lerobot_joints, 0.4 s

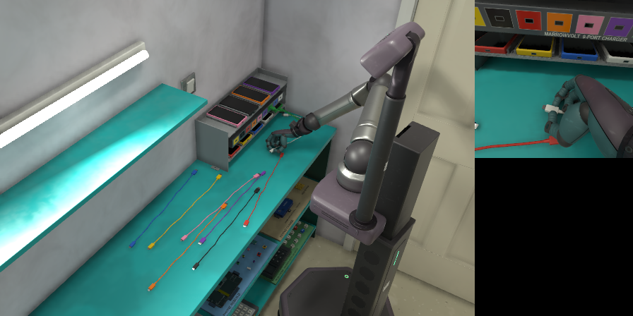R joints 68 74 45 97 25 13 -65, 541 -128 811, 3 54 -84, 100 -4 1, 1, tips 18 34 106, 19 58 108, 7 43 67, -10 40 60, -21 40 54. Torso joints 715. Base. Camera -466 1209 2165, 52 -57 -64, -73 -68 1
{"j1.pos": 68.4, "j2.pos": 74.1, "j3.pos": 44.6, "j4.pos": 97.1, "j5.pos": 25.4, "j6.pos": 13.2, "j7.pos": -65.5, "grip.pos": 1, "thumb_x.pos": 18.1, "thumb_y.pos": 34.2, "thumb_z.pos": 105.9, "index_x.pos": 18.6, "index_y.pos": 57.5, "index_z.pos": 107.9, "middle_x.pos": 6.6, "middle_y.pos": 43.5, "middle_z.pos": 67.3, "ring_x.pos": -9.7, "ring_y.pos": 39.9, "ring_z.pos": 60.0, "little_x.pos": -20.9, "little_y.pos": 39.5, "little_z.pos": 54.0, "t1.pos": 715.5, "forward.pos": 0.0, "left.pos": 0.0, "turn_left.pos": 0.0}

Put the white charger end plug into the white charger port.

{"j1.pos": 76.8, "j2.pos": 68.8, "j3.pos": 42.1, "j4.pos": 102.3, "j5.pos": 18.2, "j6.pos": 27.5, "j7.pos": -71.3, "grip.pos": 0, "thumb_x.pos": 18.1, "thumb_y.pos": 38.5, "thumb_z.pos": 104.1, "index_x.pos": 19.4, "index_y.pos": 53.6, "index_z.pos": 105.9, "middle_x.pos": 6.6, "middle_y.pos": 44.5, "middle_z.pos": 63.3, "ring_x.pos": -9.7, "ring_y.pos": 40.8, "ring_z.pos": 57.5, "little_x.pos": -21.0, "little_y.pos": 40.4, "little_z.pos": 51.7, "t1.pos": 715.7, "forward.pos": -0.2, "left.pos": 0.1, "turn_left.pos": 0.0}
